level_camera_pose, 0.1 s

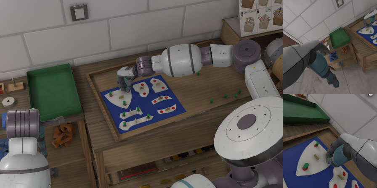R -68 1183 1170, -2 100 3, -69 -3 72, 6, tips 21 44 154, 34 68 155, 9 73 154. L -350 911 652, 0 100 0, 45 0 -89, 119, tips 21 14 152, 30 -130 154, 6 -130 154. Base. Camera 1221, 1 72 69, 100 -1 0
R483796542498600503431497572006t500500500i500500500m500500500 L413728413500600500545500411119t500500500i500500500m500500500 B500500500

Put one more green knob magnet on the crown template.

R483795542498600503431497572011t500497500i500504500m500504500
